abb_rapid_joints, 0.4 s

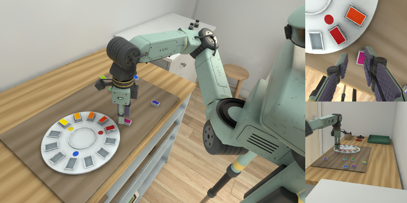R joints 53 112 -67 125 -60 95 48, 558 99 66, 1 0 -100, 49 -87 0, 29. Torso joints 549. Base. Camera 274 431 543, 34 -66 -67, -82 -55 12
MoveAbsJ [53.1,111.9,-67.2,124.8,-59.6,94.5,47.9], vmax, fine, tool0;
g_MoveTo 29.5;
Set_torso [549.1];
Set_base [0.0,0.0,0.0];

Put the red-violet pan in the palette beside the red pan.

MoveAbsJ [56.2,110.0,-67.0,127.3,-60.6,95.0,59.1], vmax, fine, tool0;
Set_torso [550.2];
